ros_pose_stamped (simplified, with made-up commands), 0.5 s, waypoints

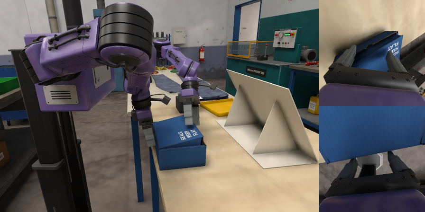R 311 -85 67, 17 2 -98, 15 -99 0, 88. L 471 -48 108, 5 -43 -90, -35 -85 39, 88. Base. Camera 397 -769 413, -7 95 -31, 100 6 -4
right_pose: {position: {x: 0.3112, y: -0.0854, z: 0.0670}, orientation: {x: -0.994, y: -0.073, z: -0.087, w: 0.006}}
right_gripper: {position: 0.0884}
left_pose: {position: {x: 0.4710, y: -0.0482, z: 0.1079}, orientation: {x: 0.960, y: -0.168, z: 0.062, w: 0.215}}
left_gripper: {position: 0.0878}
base: {forward: 0.0000, left: 0.0000, turn_left: 0.000}

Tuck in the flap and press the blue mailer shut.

right_pose: {position: {x: 0.3120, y: -0.0856, z: 0.0665}, orientation: {x: -0.994, y: -0.073, z: -0.086, w: 0.006}}
left_pose: {position: {x: 0.4854, y: -0.0461, z: 0.1037}, orientation: {x: 0.958, y: -0.174, z: 0.061, w: 0.220}}
left_gripper: {position: 0.0882}
base: {forward: 0.0001, left: 0.0000, turn_left: 0.000}
